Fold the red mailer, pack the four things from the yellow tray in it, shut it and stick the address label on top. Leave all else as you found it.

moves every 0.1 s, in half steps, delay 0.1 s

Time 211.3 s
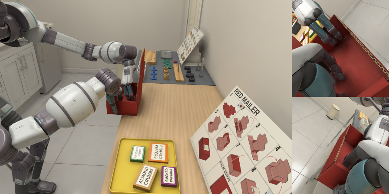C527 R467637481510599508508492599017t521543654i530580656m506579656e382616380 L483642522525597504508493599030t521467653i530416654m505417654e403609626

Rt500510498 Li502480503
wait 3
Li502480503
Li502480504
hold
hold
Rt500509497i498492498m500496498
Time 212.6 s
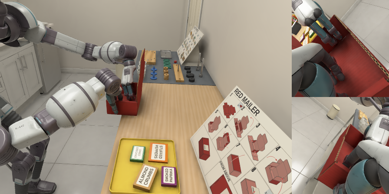C527 R467638481510599507508492599011t521545654i530576655m506577655e382616380 L483641522525597504508493599030t521467653i530417655m505417654e403609626

Ri500487495
Rm500496498
hold
Rt502525490
Li501478502
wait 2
R505504504 L502524499i502477502
R506504501 L504516499
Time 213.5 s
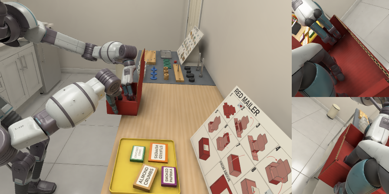C527 R467638481510599507508492599004t522548653i530572654m506573653e382616380 L483641522525597505508493599030t521467653i530418655m505417654e403609626

R516504498503498500500 L514514495
R528504497 L524514492
R536504498500498500500 L531516494504498499500i501487500
R539504498 L535518496i500492500
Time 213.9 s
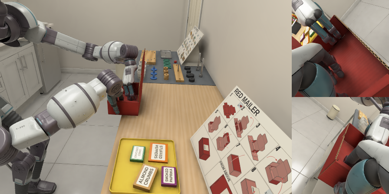C527 R469638480509599508507491599004t522548653i530572654m506574653e383616381 L485641522525597505508493599035t521467653i531407656m505417654e405608624

R539504498500498500500 L536518495i500495500
R539504498t502525490m500494497e521490514 L536516495503496500500i499497501
R539504498 L536516495i499499501
R539504498500498500500 L536516495i499501501
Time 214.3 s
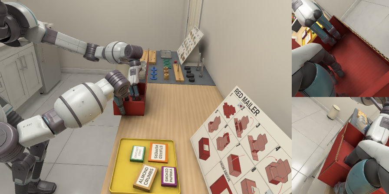C527 R477638479509599508506491599004t521549653i530572654m506574653e387614384 L492641521524597505507493599035t521467653i531407656m505417654e408607620

R538504496 L536516498503498498500i499501500
R538504496 L537516499i499502500
R538504494 L539516498503496498500i499502500
R536504495500498500500 L536514498i500503500
